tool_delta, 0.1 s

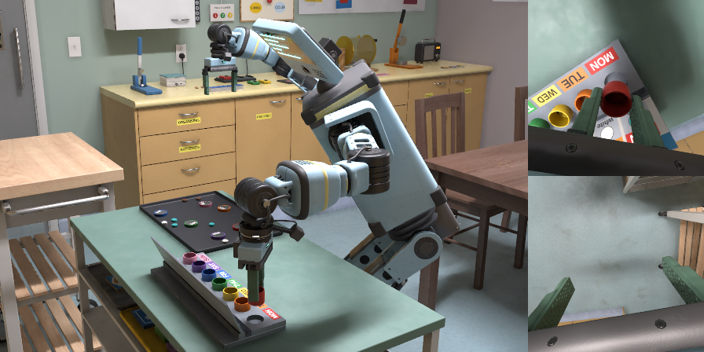R -164 367 2291, -1 100 0, -80 -1 -60, 110. L -17 611 1162, 0 100 -1, -24 -1 -97, 35. Base. Camera 702, 0 29 96, 100 0 0

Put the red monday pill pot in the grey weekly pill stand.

R500500500 L498500517500500500495
